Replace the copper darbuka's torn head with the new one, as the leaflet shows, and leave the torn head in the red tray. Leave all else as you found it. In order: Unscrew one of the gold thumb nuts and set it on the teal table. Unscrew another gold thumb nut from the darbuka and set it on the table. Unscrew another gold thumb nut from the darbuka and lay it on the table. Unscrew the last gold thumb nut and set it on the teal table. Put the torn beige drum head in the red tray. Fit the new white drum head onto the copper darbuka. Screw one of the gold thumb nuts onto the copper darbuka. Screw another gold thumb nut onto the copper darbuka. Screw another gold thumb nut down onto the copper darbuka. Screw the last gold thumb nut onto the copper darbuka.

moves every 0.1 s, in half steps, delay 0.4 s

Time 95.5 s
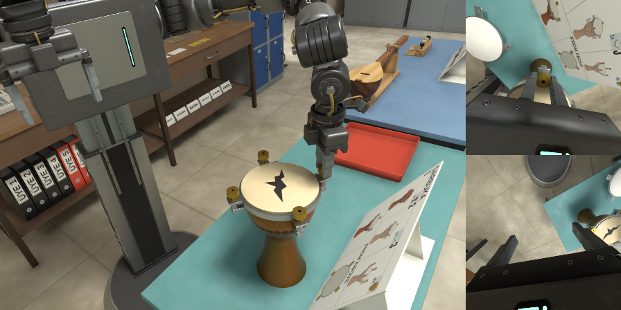C535 R418561384500600500580500561110e362483354 L540619400500600500527500404026e536531457

L499500498500374500500e499498498
L500500500500372500500
L499500498500374500500e500502500
L499500498500374500500e501504502
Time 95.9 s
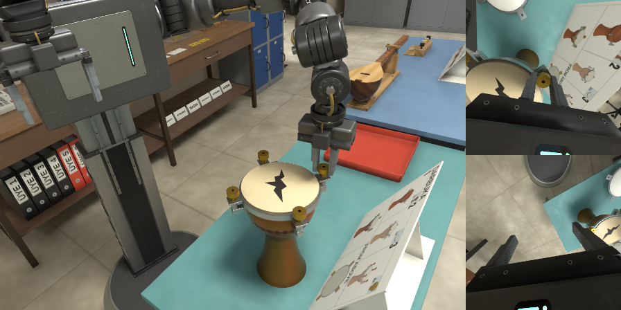C535 R418561384500600500580500561110e362483354 L540619400500600500592500460026e536530457

L497500500500400500510
L498500501500446500500
hold
hold
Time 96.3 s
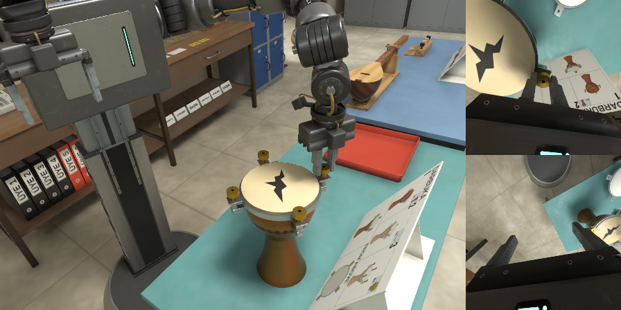C535 R418561384500600500580500561110e362483354 L540619399500600500589500546026e536531457

L500500500
hold
L500500500500528500500
L500500500500574500500e495482496
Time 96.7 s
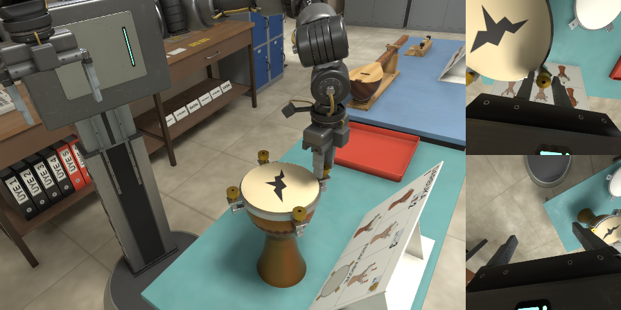C535 R418561384500600500580500561110e362483354 L540619399500600500568500574036e536532457

L500498500500612500500
L500498500500624500500
L498500501500626500500e491474494
L500500500500626500500
